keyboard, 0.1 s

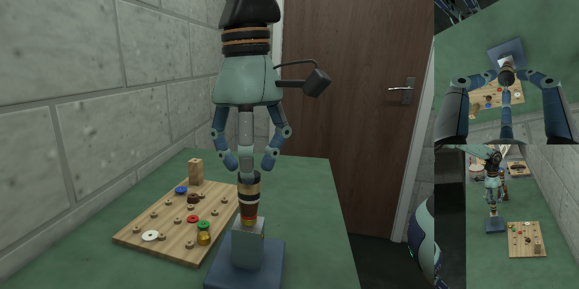R 42 142 343, 4 100 0, -93 3 -36, 40, tips 0 -28 146, 24 14 146, -25 14 146. Base. Camera 1190, -1 30 95, 100 2 0

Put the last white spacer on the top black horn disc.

> a3 r15 w2 x1
